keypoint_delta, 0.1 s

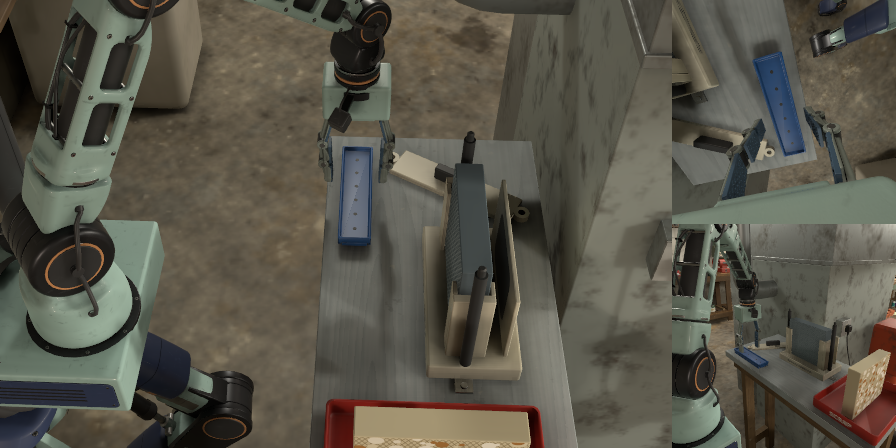R 27 966 984, 0 100 0, -100 0 4, 70. Base. Camera 1032, 0 74 67, 100 0 0

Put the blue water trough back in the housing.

R500523499 B500500500
